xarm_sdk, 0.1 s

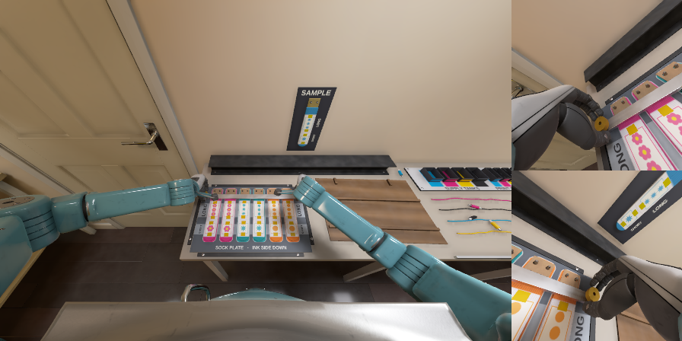R 484 -174 37, 5 -2 -100, 93 -35 5, 30, tips 15 24 124, 24 70 125, 6 70 125. L 483 210 38, 4 0 -100, -99 -15 -4, 30, tips 15 -25 124, 24 -70 125, 6 -70 125. Base. Head 0 50. Camera 110 0 629, 64 0 -77, 0 -100 0
right.set_servo_cartesian([483.6, -174.2, 37.1, 177.0, 0.3, 69.3])
right.set_gripper_position(269)
right.move_thumb(15.1, 24.5, 124.4)
right.move_index(24.0, 69.7, 125.5)
right.move_middle(6.4, 70.0, 125.0)
left.set_servo_cartesian([483.2, 209.7, 37.9, -177.5, -0.2, -81.2])
left.set_gripper_position(268)
left.move_thumb(15.1, -24.5, 124.1)
left.move_index(23.6, -69.6, 125.2)
left.move_middle(6.2, -69.9, 124.7)
base.move(0.0, 0.0, 0.0)
head.move(0.1, 50.0)

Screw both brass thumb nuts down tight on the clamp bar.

right.set_servo_cartesian([484.7, -174.0, 36.9, 177.2, -0.1, 96.7])
right.set_gripper_position(260)
right.move_thumb(15.0, 26.4, 124.4)
right.move_index(24.0, 67.8, 125.5)
right.move_middle(6.4, 68.6, 125.0)
left.set_servo_cartesian([484.0, 208.9, 37.6, -177.3, 0.2, -53.4])
left.set_gripper_position(261)
left.move_thumb(15.2, -25.9, 124.1)
left.move_index(23.6, -68.2, 125.2)
left.move_middle(6.2, -68.5, 124.7)
head.move(0.0, 49.9)
